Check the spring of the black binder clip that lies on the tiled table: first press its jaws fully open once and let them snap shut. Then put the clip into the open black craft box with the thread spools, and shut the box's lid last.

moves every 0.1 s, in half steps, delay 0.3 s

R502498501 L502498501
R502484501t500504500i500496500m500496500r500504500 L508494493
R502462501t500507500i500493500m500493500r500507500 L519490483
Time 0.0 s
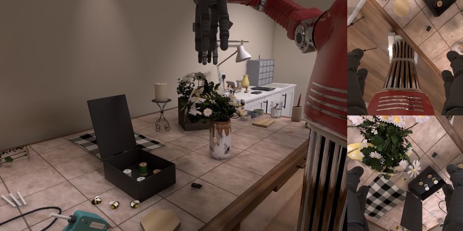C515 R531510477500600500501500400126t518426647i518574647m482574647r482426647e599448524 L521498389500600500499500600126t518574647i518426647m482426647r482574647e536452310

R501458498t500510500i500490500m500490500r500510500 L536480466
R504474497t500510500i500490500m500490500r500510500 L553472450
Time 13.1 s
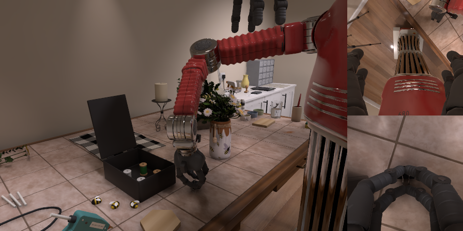C515 R516604425518591537590500457000t518493646i518506646m482506644r482494643e529504468 L540489371500600500499500600126t518574647i518426647m482426647r482574647e545447291

Rt500497501i500502501m500509502r500491502
Rt500501501i500500501m500505502r500494502
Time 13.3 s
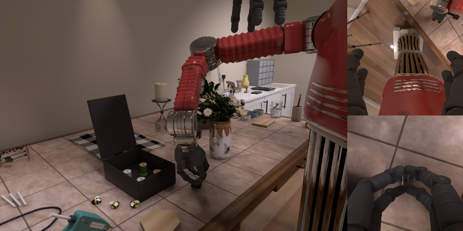C515 R516601426518591538590500457000t518493646i518506646m482507645r482493644e529502469 L540489371500600500499500600126t518574647i518426647m482426647r482574647e545447291

R504496502t500494501i500507501m500508502r500492502
R506488510497500501500t500492500i500510500m500506501r500493501e502484514
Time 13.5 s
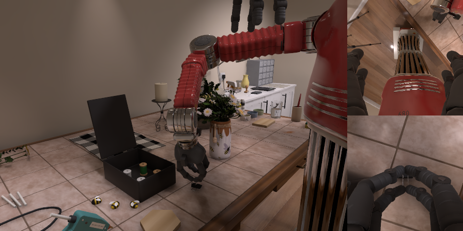C515 R516600426518591538590500457000t518493646i518506646m482508645r482493644e529502469 L540489371500600500499500600126t518574647i518426647m482426647r482574647e545447291

R509480518492500503500t500489499i500512499m500508500r500492500
R512480526491500505500t500489500i500512500m500509500r500491500
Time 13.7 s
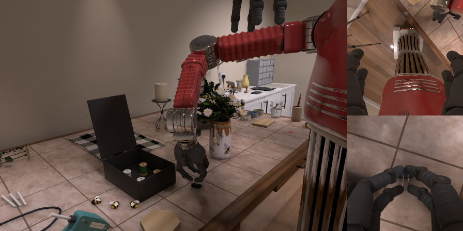C515 R516600426518591538590500457000t518492646i518507647m482512646r482488646e529502469 L540488371500600500499500600126t518574647i518426647m482426647r482574647e545447291

R513486524492500503500t500489500i500512500m500510500r500490500
R508492515t500489500i500512500m500511500r500490500
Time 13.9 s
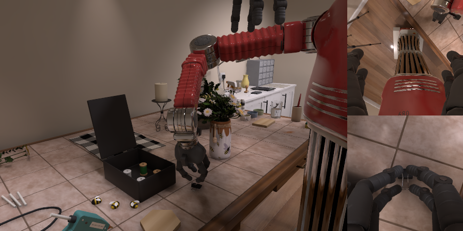C515 R516599427518591538590500457007t518488647i518511647m482515647r482485647e529501470 L540489371500600500499500600126t518574647i518426647m482426647r482574647e545447291

Rt500489500i500511500m500511500r500489500
Rt500491500i500510500m500509500r500491500
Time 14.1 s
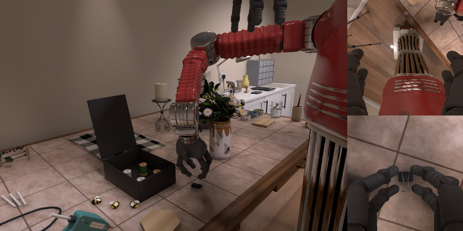C515 R518597430516593534590500457024t518480646i518520647m482521647r482479646e530498476 L540489371500600500499500600126t518574647i518426647m482426647r482574647e545447291

Ri500506500
hold
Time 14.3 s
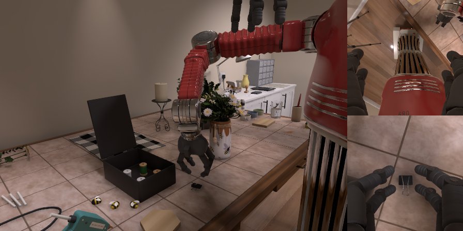C515 R518597431516593533590500457035t518474646i518525647m482526647r482474647e531498477 L540489371500600500499500600126t518574647i518426647m482426647r482574647e545447291

R502502501t500502500i500498500m500498500r500502500
R502524501499502502500t500506500i500493500m500493500r500506500
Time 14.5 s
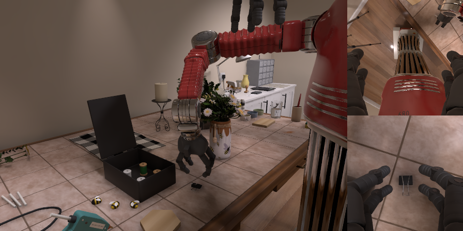C515 R518597431516593533590500457047t518468646i518531647m482532647r482468647e531498477 L540489371500600500499500600126t518574647i518426647m482426647r482574647e545447291

R504548502t500509500i500490500m500490500r500510500
R504554502499502502500t500511500i500488500m500488500r500512500
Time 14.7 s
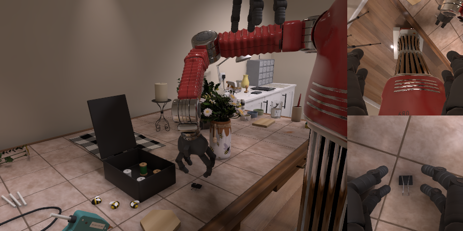C515 R518597431516593533590500457052t518466646i518534647m482534647r482466647e531498477 L540489371500600500499500600126t518574647i518426647m482426647r482574647e545447291

R502544501t500511500i500488500m500488500r500512500
R502524501t500502499i500496499m500496499r500504499
